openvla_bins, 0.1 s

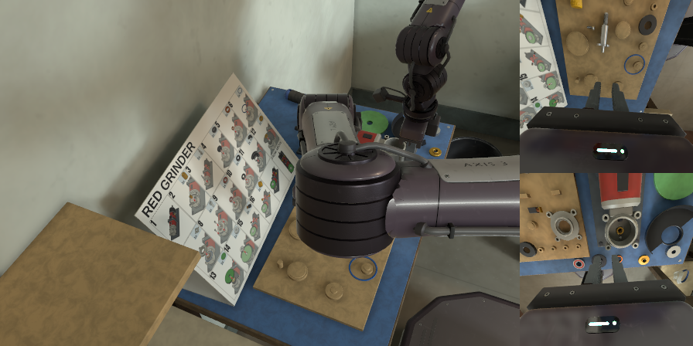R 351 -49 1068, 12 65 75, 43 -72 55, 19. L 127 111 902, 9 69 72, 89 26 -36, 20. Base. Camera 898, -12 -65 -75

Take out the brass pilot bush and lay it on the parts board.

123 121 132 128 128 128 44 126 127 116 129 129 127 46 128 128 128
